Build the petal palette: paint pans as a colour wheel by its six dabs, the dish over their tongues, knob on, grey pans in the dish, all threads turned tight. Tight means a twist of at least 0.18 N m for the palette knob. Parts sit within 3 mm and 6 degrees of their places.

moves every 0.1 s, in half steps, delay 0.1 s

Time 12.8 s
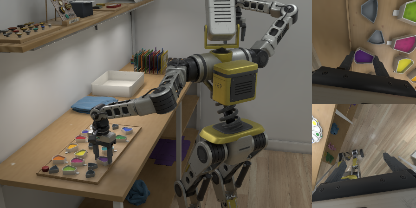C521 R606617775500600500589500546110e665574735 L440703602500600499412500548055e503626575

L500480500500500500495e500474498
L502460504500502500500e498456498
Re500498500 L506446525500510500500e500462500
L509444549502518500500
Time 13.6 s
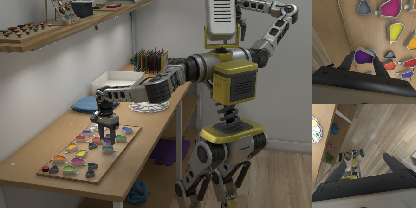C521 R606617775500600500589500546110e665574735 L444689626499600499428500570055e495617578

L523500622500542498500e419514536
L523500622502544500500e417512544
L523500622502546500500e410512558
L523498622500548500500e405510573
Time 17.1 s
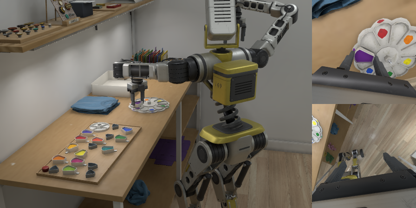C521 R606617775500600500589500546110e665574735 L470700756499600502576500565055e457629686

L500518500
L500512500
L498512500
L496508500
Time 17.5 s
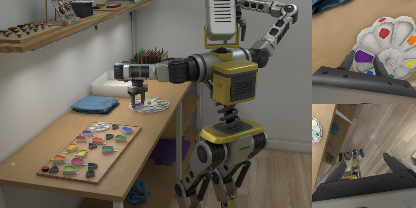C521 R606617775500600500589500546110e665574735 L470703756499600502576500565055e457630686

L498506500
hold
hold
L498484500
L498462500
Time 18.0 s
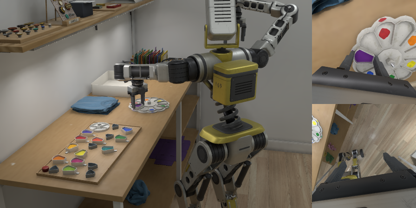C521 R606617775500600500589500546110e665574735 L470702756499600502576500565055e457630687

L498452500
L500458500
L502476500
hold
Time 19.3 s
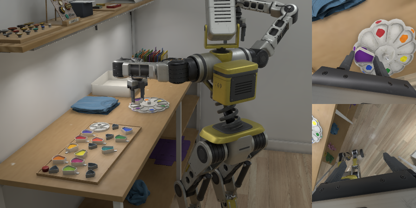C521 R606617775500600500589500546110e665574735 L470695756499600502576500565055e457626686

L500528500
L500522500500500500500
L498518500
L500514500
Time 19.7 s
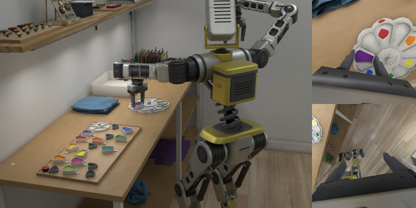C521 R606617775500600500589500546110e665574735 L470701757498600503576500566055e457629686

L498512500
L498508500
hold
hold
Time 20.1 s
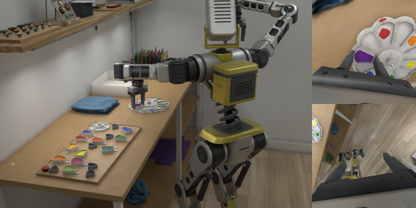C521 R606617775500600500589500546110e665574735 L470703756498600502576500566055e458630687

L498484500
L498464500
L498452500
L502458500
L502476500
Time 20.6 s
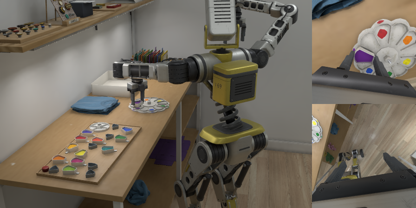C521 R606617775500600500589500546110e665574735 L470696756498600503576500566055e456626686

hold
hold
L500498502
hold
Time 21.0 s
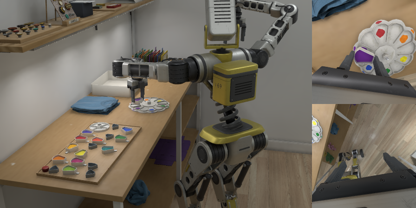C521 R606617775500600500589500546110e665574735 L470694756498600502576500566055e456626686

hold
hold
L500516500
L498530502
L498534500
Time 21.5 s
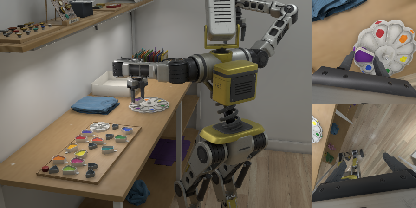C521 R606617775500600500589500546110e665574735 L470696757498600502576500566055e457628686

L500528500
L500522500
L500516500
L500512500
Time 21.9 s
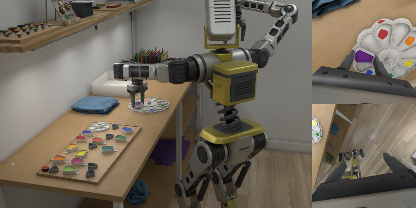C521 R606617775500600500589500546110e665574735 L470701757498600502575500566055e457630687

L500516500
L500518500
hold
hold
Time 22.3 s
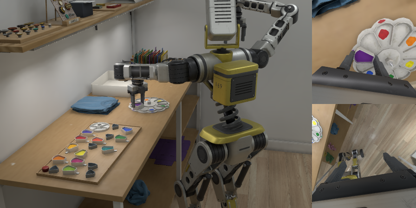C521 R606617774500600500589500546110e665574735 L470702757498600502576500565055e458631687

hold
hold
L498502502502500502510
L498496502502500502508e498490498
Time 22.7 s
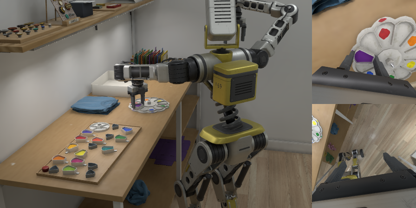C521 R606617775500600500589500546110e665574735 L470703757498600502576500565060e458631687

L498478500e494482494
L500454496502498500500e491478489
L495432484500496500500e484468477
L484420467500496500500e476462464
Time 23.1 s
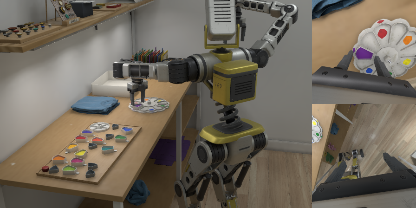C521 R606617775500600500589500546110e665574735 L469694755497600503575500567063e456626684

L473432434500494498500e465468433
L461456405498492498500e459476405
L454480390498492498500
L454494388498492500500
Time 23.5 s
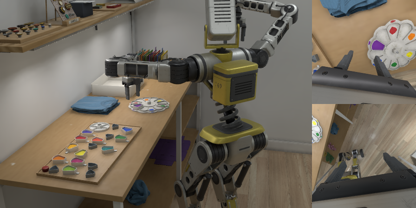C521 R606617775500600500589500546110e665574735 L462683737498600503571500570063e448620665

L454500386498492500500
L452502384498492498500
L452502384500490498500
L452500386500490500500
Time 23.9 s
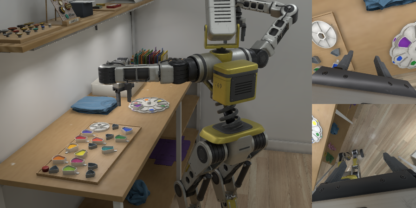C521 R606617775500600500589500546110e665574735 L451683711499600503566499575063e446621638

L454500386498490500500
L454500386498490500500
L452500386498490498500
L452502386498490498500
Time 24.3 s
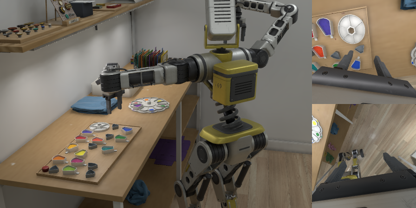C521 R606617775500600500589500546110e665574735 L443683690498600502561499579063e451621620

L452502386498490500500e550504415
Re498502498 L452500388498490500500e554508424
L452498388498490500500e555504434
L454500386498492500500e552502444
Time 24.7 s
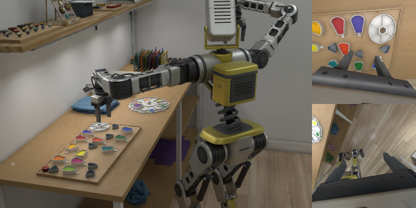C521 R606616775500600500589500546110e665574735 L431683661499600501554499584063e465622597

L454502386498492500500
L454504386498492500500
L454514388498492500500
L454526392498492500500e528506480
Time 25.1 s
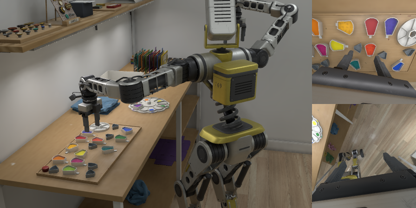C521 R606617775500600500589500546110e665574735 L421685636500600501549500587063e475621589

L461540405498492500500
L467548423500494500500
L478544448
L486532471500498502500
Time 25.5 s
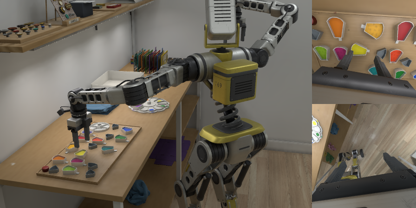C521 R606617775500600500589500546110e665574735 L414694619501600501545499589063e477623587

L493516487
L498506496
hold
L500500500
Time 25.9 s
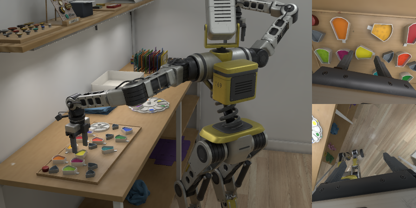C521 R606617775500600500589500546110e665574735 L413696617500600500545500589063e477623587

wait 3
L502512500
L502526500
L502530500500498498500
L500524500
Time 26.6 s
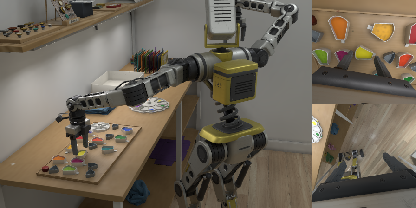C521 R606617775500600500589500546110e665574735 L414700617500600500545500589063e476624588

L500514500
L500504502500500500488
hold
L500500500
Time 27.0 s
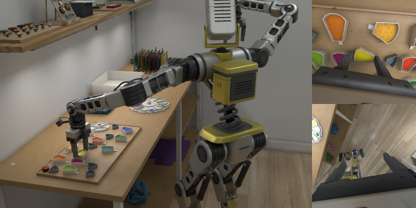C521 R606617775500600500589500546110e665574735 L414702617500600500544500590055e475624589

hold
L500496500500500500495
L500480500
L502460502500502500500
L511448519500514500500e515496489
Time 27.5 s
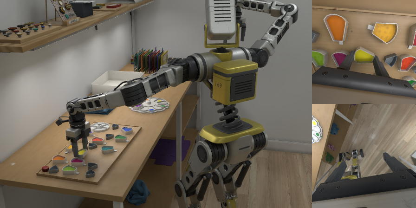C521 R606617775500600500589500546110e665574735 L414699618500600500544500590055e476623588

L521444540500526500500
L537458569498540500500
L551478596498550500500
L556492608500556500500
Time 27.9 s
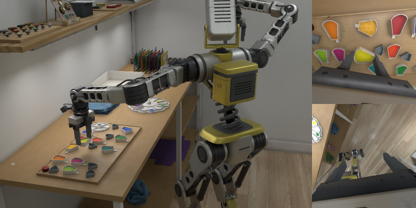C521 R606617775500600500589500546110e665574735 L420689629500600499564501577055e476621588

L558498608502558500500e472506524
L558500608502562498500
L558500608500566498500
L559502606500568500500
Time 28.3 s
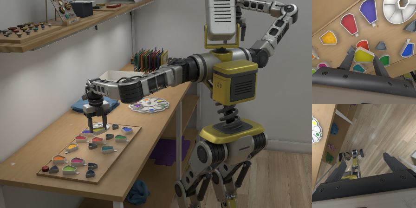C521 R606617775500600500589500546110e665574735 L432689653500600500592500540055e469621594

L557500604500568500500
L555500602500568498500
L553500602502568498500
L553500600502566500500
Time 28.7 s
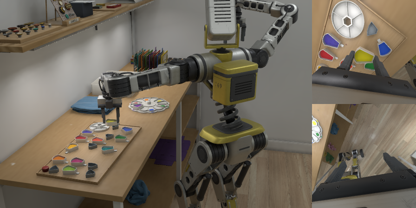C521 R606617775500600500589500546110e665574735 L445689676500600499599500489055e457621609

L553500598500566500500
L551500596500568500500
L551498596502568500500
L551498596502568500500e474496606
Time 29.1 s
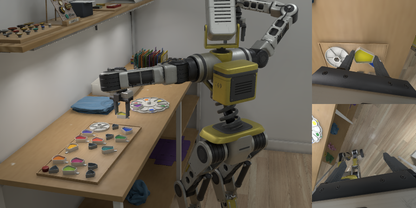C521 R606617775500600500589500546110e665574735 L456689698500600499581500441055e448622630

L551500598500568500500e484492611
L551500600500568500500
L553500598500568500500
L555500598502568500500
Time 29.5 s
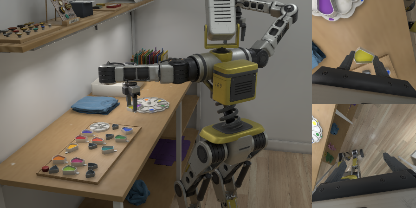C521 R606617775500600500589500546110e665574735 L467689719500600499540499409055e446621655

L555500602502568498500
L557500606500568500500e532500611
L557500606500566500500e544496613
L558498608502566500500
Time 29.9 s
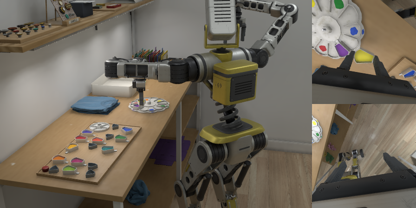C521 R606617775500600500589500546110e665574735 L479689742500600499490499401055e453622680

L558498608502564500500
L558500608502560500500
L557502606502556500500
L553504598502548500500
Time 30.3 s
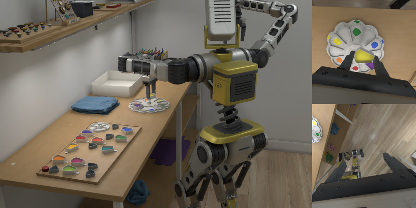C521 R606617775500600500589500546110e665574735 L492689766500600499446500416055e469624702

L544508585502540500500
L530514560502528500500
L516520533502516500500
L503516514
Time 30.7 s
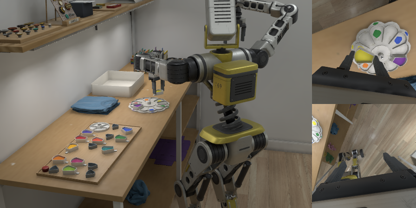C521 R606617775500600500589500546110e665574735 L501691782500600500425500433055e484627713

hold
hold
hold
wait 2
L500500500
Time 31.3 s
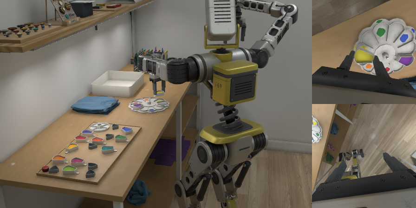C521 R606617775500600500589500546110e665574735 L501693783500600500425500434055e485628713

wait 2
L500516498
L500530496e502508500
L498532498
L498526500
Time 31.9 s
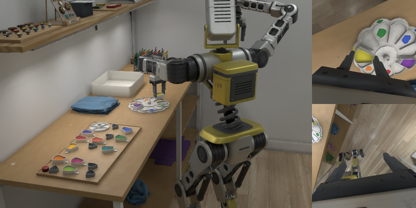C521 R606617775500600500589500546110e665574735 L501697782500600500425500434055e485629713

L500522500
L502516502
L502512502
L500510500
